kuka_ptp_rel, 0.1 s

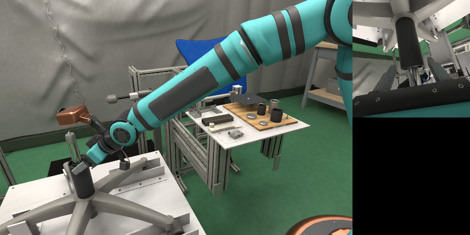R joints -58 21 104 -2 4 2, 544 768 55, 41 65 -64, -85 53 0, 74. Base. Camera -86 669 471, 85 -30 -43, -35 -94 -3

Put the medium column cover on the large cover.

PTP_REL {A1 0.26, A2 -1.79, A3 1.43, A4 -1.27, A5 0.83, A6 1.40}
